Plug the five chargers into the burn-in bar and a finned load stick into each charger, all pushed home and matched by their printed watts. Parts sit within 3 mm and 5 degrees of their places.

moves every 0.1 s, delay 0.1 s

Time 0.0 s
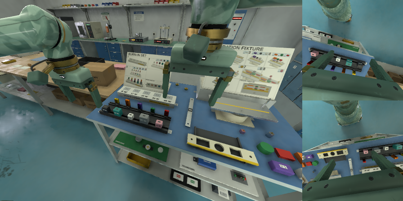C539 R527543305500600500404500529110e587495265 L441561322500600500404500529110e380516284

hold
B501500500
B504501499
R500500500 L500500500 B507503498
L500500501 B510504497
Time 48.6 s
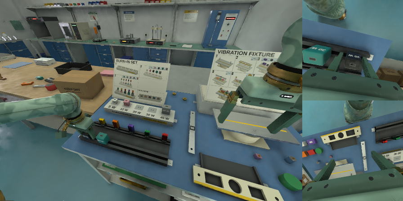C539 R567557293500600500404500529110e619506244 L421616322499600500404499528056e370543275

L500500500500500500460
L500499499500500500490
L500499499500500500490
L500499500500500500490
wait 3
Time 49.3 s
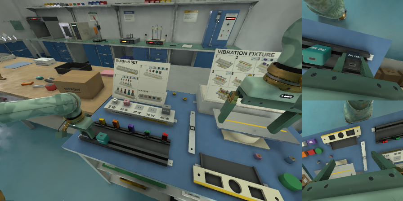C539 R567557293500600500404500529110e619506244 L421616322499600500404499528039e370543275

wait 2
L500490499
L501479500
L508468506
L516462513
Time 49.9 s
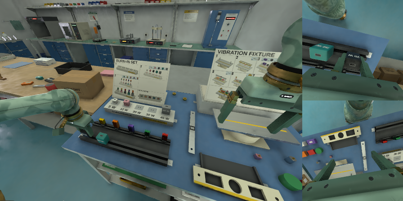C539 R567557293500600500404500529110e619506244 L422611322499600500404499528039e370543274

L527468522
L536478528
L541487532
L543491533
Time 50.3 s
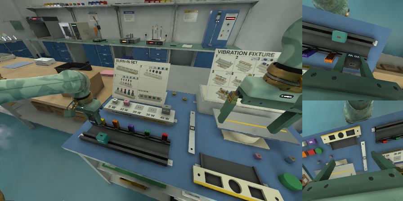C539 R567557293500600500404500529110e619506244 L434598332499600499404499528039e377535287

L544494533
L544495534
L543497534
L542497534
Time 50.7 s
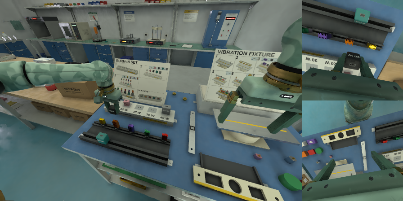C539 R567557293500600500404500529110e619506244 L451596345498600499404499528039e394529305

L542498534
L542500534
L540503534
L535508533
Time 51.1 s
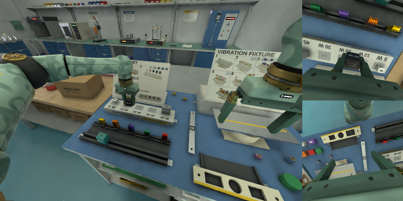C539 R567557293500600500404500529110e619506244 L472596362499600499404499528039e415528316

L524515525
L512520516
L504518509
L500514503
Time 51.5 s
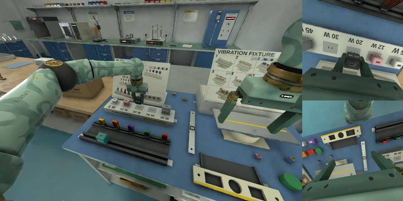C539 R566557293500600500404500529110e619506244 L481603371499600499404499528039e432534321

hold
L498502499
hold
hold
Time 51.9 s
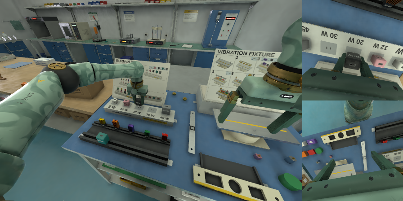C539 R567557293500600500404500529110e619506244 L481605372499600500404499528039e432536321

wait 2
L500504500
L499509501
L499511501
L500510500
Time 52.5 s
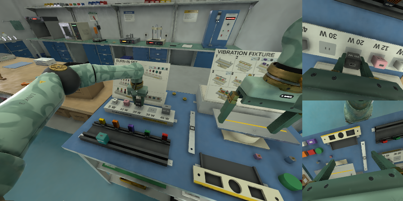C539 R567557293500600500404500529110e619506244 L481608372499600499404499528039e432537322

L500506499
hold
hold
L499506499
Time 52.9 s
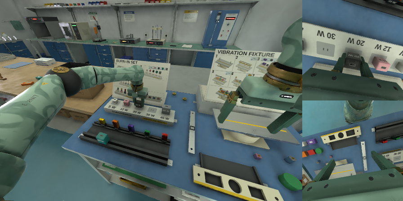C539 R567557293500600500404500529110e619506244 L481610372499600500404499528039e433539322

L499510499
L500511500
L500513500
hold
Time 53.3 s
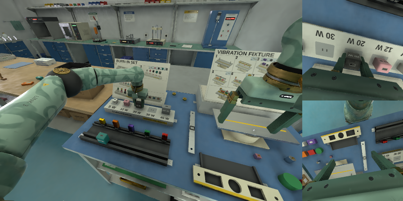C539 R567557293500600500404500529110e619506244 L481612373499600500404499528039e433540322

hold
L499503499
L500498499
L500497499
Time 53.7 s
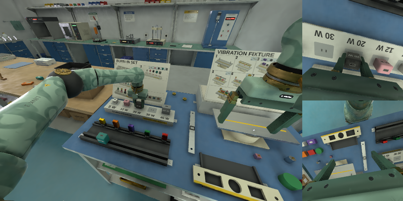C539 R567557293500600500404500529110e619506244 L481612372499600500404499528039e433540322

hold
hold
hold
L500499499
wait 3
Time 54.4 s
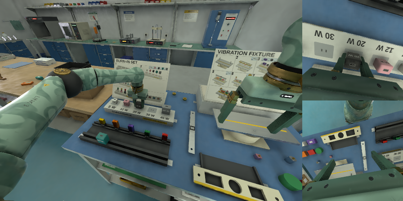C539 R567557293500600500404500529110e619506244 L481612372499600500404499528039e433540322

L500499499500500500521
hold
hold
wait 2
L498495493
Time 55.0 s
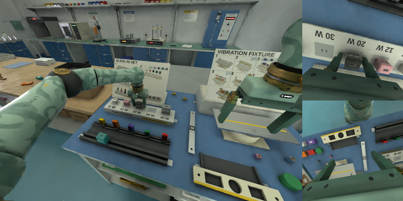C539 R567557293500600500404500529110e619506244 L481612372499600500404499528060e433540322

L495489484
L488484473
L481482462
L474483456
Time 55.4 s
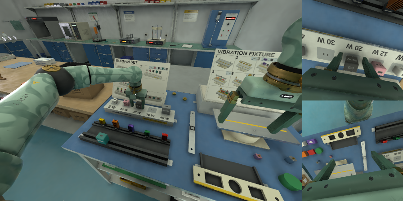C539 R567557293500600500404500529110e619506244 L478608366499600500404499528060e425536320

L469485455
L466488456
L465490456
L465491457
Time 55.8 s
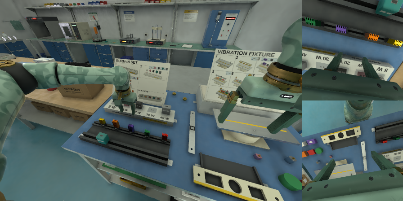C539 R567557293500600500404500529110e619506244 L468602349499600501404499528060e405531312

L465492457
L466495457
L468499458
L473504464
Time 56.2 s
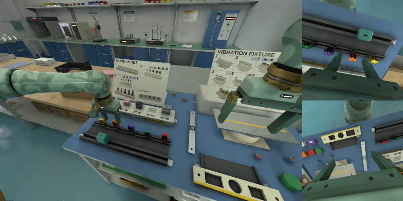C539 R567557293500600500404500529110e619506244 L451599329500600501404499528060e387532299

L481509472
L489511482
L496511492
L499507497
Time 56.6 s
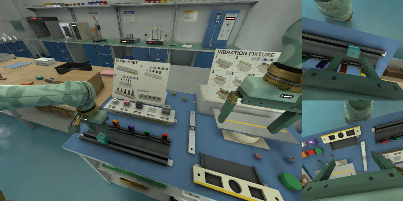C539 R567557293500600500404500529110e619506244 L443602317499600501404499528060e378536288

hold
hold
L499512500
L499523500
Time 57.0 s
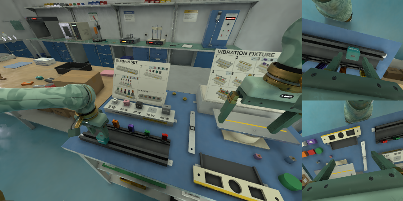C539 R567557293500600500404500529110e619506244 L442604316499600500404499528060e378537288

L500524499
L500519500500500500500
L500515499
L500511499e502499503
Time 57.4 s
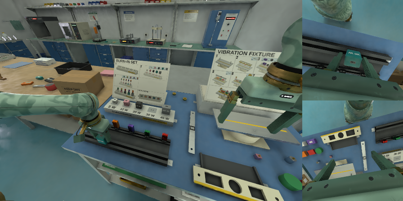C539 R567557293500600500404500529110e619506244 L442613316499600500404499528060e379540290

L500506500
hold
hold
L500499499500500500460
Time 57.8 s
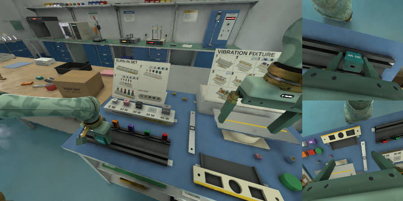C539 R566557293500600500404500529110e619506244 L442616316499600500404499528060e379539290

L500499499500500500460
L500500500500500500460
L500500500500500500490
L500500500500500500490
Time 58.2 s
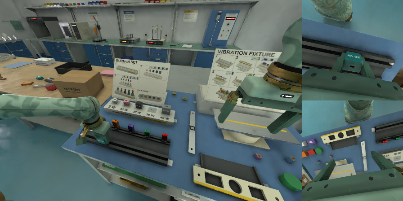C539 R566557293500600500404500529110e619506244 L442616316499600500404499528043e379539291

L500500500500500500490
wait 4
L500491500
L500480500
L502467501
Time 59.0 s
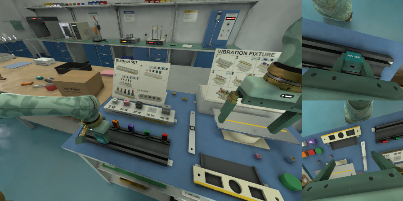C539 R567557293500600500404500529110e619506244 L442614316499600500404499528043e379539290

L506458504
L516459512
L527466521
L535476527
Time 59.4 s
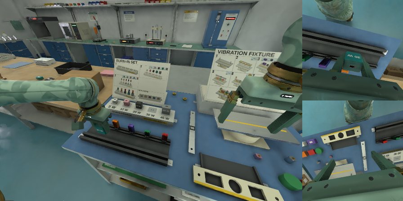C539 R567557293500600500404500529110e619506244 L447598320499600500404499528043e381534291

L538486530
L540494531
L540499531
L541501532
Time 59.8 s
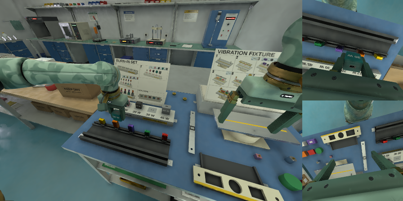C539 R566557293500600500404500529110e619506244 L464592333498600499404499528043e397526306

L541502532
L541502532
L540502532
L539504533
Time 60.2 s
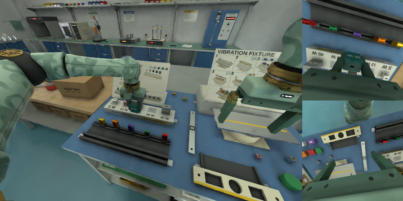C539 R566557293500600500404500529110e619506244 L482593347498600498404499528043e416526316

L539506533
L536509532
L531513530
L520518522
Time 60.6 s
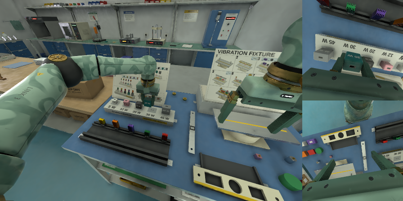C539 R566557293500600500404500529110e619506244 L498597361498600498404499528043e437530321

L509521514
L502518507
L500513502e503504500
L499506500
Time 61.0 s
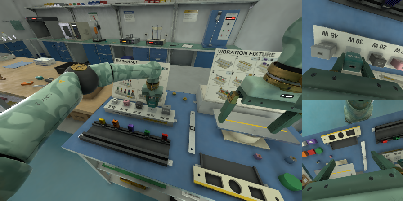C539 R566557293500600500404500529110e619506244 L502604366499600499404499528043e448537322

hold
hold
hold
hold
hold
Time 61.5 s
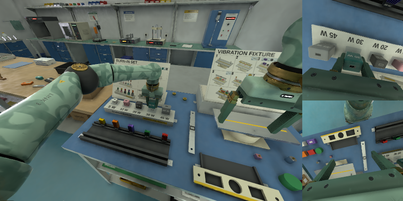C539 R567557293500600500404500529110e619506244 L502606366499600499404499528043e448537322

L500504500
L500509500
L500511499
L500510499
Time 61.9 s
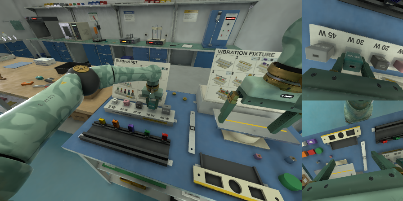C539 R566557293500600500404500529110e619506244 L502608366498600499404499528043e448538322

L499507500
hold
hold
hold
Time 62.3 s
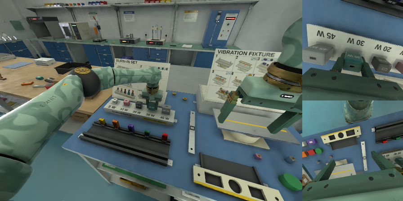C539 R567557293500600500404500529110e619506244 L502610366499600499404499528043e448539322

L500506500
L500510500
L500512500
L500513500
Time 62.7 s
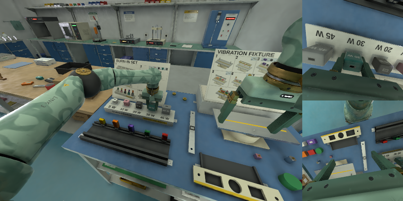C539 R567557293500600500404500529110e619506244 L502611367498600500404499528043e449540322

L500512500
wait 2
L500503500
L500499500
L500498500
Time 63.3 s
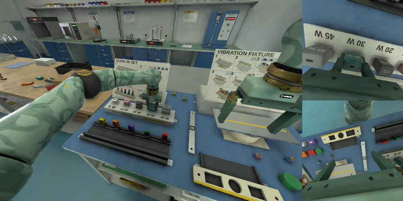C539 R567557293500600500404500529110e619506244 L502612366499600500404499528043e449541322

hold
hold
L500497500
L500498500500499500517
hold
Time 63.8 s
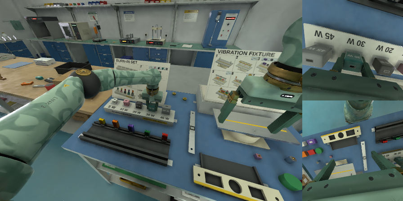C539 R566557293500600500404500529110e619506244 L502612366498600499404499528043e448541322

L500498499
hold
L499499498
L498496491
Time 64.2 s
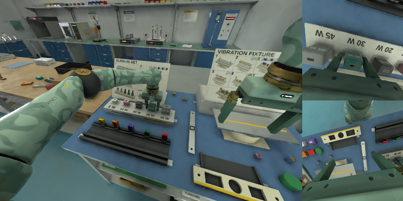C539 R566557293500600500404500529110e619506244 L502612366498600499404499527060e448540322

L496491482
L494486469
L492482457
L492482450
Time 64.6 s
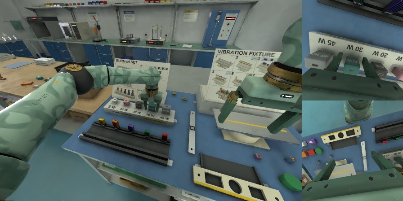C539 R566557293500600500404500529110e619506244 L501608358499600500404499527060e441536322

L493484447499500500485
L494488448
L494493451e488483495
L495502459
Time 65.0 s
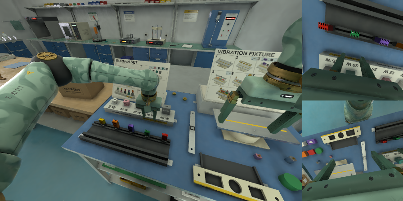C539 R567557293500600500404500529110e619506244 L498602337499600501404499527045e431528320

L495509470
L497512483
L498510493
L499506498
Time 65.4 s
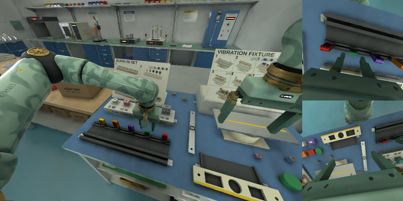C539 R567557293500600500404500529110e619506244 L496604324499600500404499527045e429526320

hold
hold
hold
L500509500
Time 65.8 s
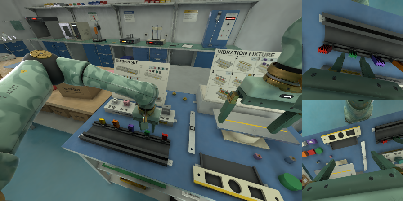C539 R567557293500600500404500529110e619506244 L496606324499600500404499527045e429527320

L500518500
L500519500
L500515500
L500512499
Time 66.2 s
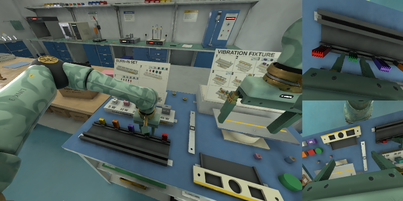C539 R567557293500600500404500529110e619506244 L496613324499600499404499527045e429531320

L500509499
L500505499
hold
hold
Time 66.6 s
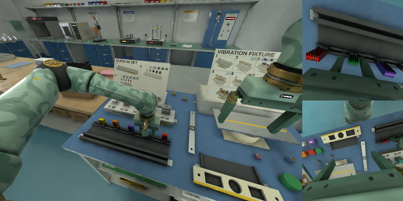C539 R567557293500600500404500529110e619506244 L496616324499600500404499527045e430534321

L500499500500500500460
L500499500500500500460
L500499500500500500460
hold
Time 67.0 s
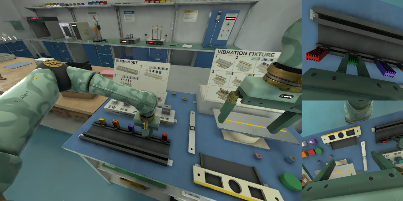C539 R567557293500600500404500529110e619506244 L496616324499600499404499527025e430534321

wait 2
L500491499
L498482501
L491472508
L483468515
